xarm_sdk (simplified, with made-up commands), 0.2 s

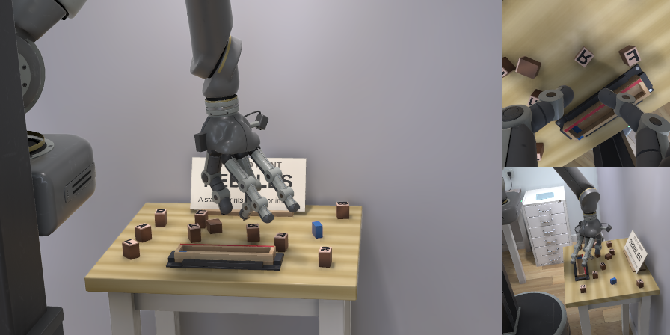R 514 -225 81, 1 -8 -100, -65 -76 6, 32, tips 0 -29 176, 30 126 155, 0 26 178, -30 126 155. Camera -920 -499 587, 95 16 -29, 16 -99 -3
arm.set_servo_cartesian([513.5, -225.2, 80.7, 176.7, -3.3, -40.2])
arm.set_gripper_position(176)
arm.move_thumb(0.0, -28.7, 175.9)
arm.move_index(30.3, 125.9, 155.3)
arm.move_middle(0.0, 26.3, 177.9)
arm.move_ring(-30.3, 125.9, 155.3)

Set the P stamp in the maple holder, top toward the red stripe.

arm.set_servo_cartesian([531.9, -212.6, 80.4, 176.8, 0.4, -25.2])
arm.move_thumb(0.0, -28.8, 175.8)
arm.move_index(30.3, 126.0, 155.2)
arm.move_middle(0.0, 27.0, 177.8)
arm.move_ring(-30.3, 126.0, 155.2)
